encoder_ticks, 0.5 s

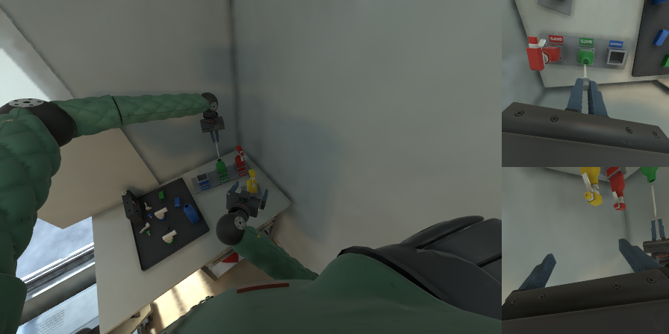R joints -7 13 -44 140 -63 -96 54, 491 -131 348, 77 -52 -36, 56 83 0, 110. L joints 88 17 -105 79 91 -74 62, 867 -44 321, 0 0 -100, 0 100 0, 11. Torso joints 945. Base. Camera 138 -23 901, 63 -19 -75, -29 -96 0
1972,2195,1551,3639,1328,958,2664,110,3053,2237,851,2942,3086,1205,2756,11,945,0,0,2048

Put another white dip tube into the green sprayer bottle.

1973,2193,1551,3641,1328,956,2660,110,3024,2223,841,2905,3092,1216,2734,9,942,0,0,2048
